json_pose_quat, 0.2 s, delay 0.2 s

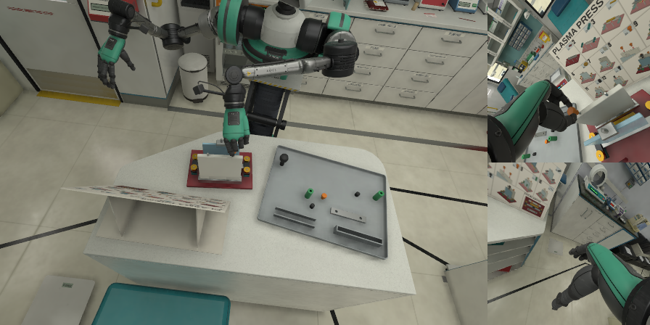R 399 -521 221, -1 0 -100, 98 -20 -1, 96, tips 15 -12 123, 21 106 124, 4 106 125, -13 107 122, -28 104 102. L 589 -30 220, 2 15 -99, -96 -26 -6, 6, tips 15 -32 124, 15 -61 126, 7 -45 63, -10 -43 56, -22 -42 51. Base. Camera 1055 84 868, -55 -9 -83, -27 96 8
{"right": {"position": [0.399, -0.521, 0.221], "rotation": [0.002, -0.774, -0.633, 0.005], "gripper": 0.096, "thumb": [0.015, -0.012, 0.123], "index": [0.021, 0.106, 0.124], "middle": [0.004, 0.106, 0.125], "ring": [-0.013, 0.107, 0.122], "little": [-0.028, 0.104, 0.102]}, "left": {"position": [0.589, -0.030, 0.220], "rotation": [0.066, -0.793, 0.605, 0.035], "gripper": 0.006, "thumb": [0.015, -0.032, 0.124], "index": [0.015, -0.061, 0.126], "middle": [0.007, -0.045, 0.063], "ring": [-0.010, -0.043, 0.056], "little": [-0.022, -0.042, 0.051]}, "base": [0.000, 0.000, 0.000]}

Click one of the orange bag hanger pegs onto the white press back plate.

{"right": {"position": [0.399, -0.521, 0.222]}, "left": {"position": [0.588, -0.030, 0.230], "gripper": 0.000, "thumb": [0.017, -0.041, 0.122], "index": [0.017, -0.052, 0.123], "middle": [0.006, -0.044, 0.063], "ring": [-0.011, -0.043, 0.056]}}
